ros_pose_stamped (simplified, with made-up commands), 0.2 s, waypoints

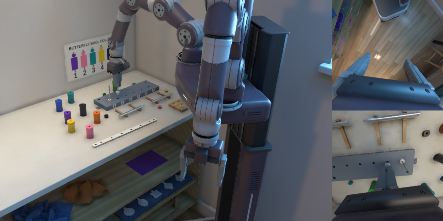R 340 -536 906, 0 0 -100, 78 63 0, 4. L 183 402 1038, -1 -1 -100, -87 50 0, 94. Base. Camera 470 1184 1704, -19 -85 -48, -98 20 4
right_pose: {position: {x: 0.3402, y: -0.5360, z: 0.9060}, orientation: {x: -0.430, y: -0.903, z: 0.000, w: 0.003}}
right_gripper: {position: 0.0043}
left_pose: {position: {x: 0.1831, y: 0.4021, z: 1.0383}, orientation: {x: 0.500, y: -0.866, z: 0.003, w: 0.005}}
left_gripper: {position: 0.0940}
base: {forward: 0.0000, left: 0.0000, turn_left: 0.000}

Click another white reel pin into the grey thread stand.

right_pose: {position: {x: 0.3405, y: -0.5363, z: 0.8994}, orientation: {x: -0.429, y: -0.903, z: 0.000, w: -0.001}}
right_gripper: {position: 0.0003}
left_pose: {position: {x: 0.1824, y: 0.4022, z: 1.0384}, orientation: {x: 0.500, y: -0.866, z: 0.003, w: 0.004}}
base: {forward: 0.0001, left: 0.0000, turn_left: 0.000}
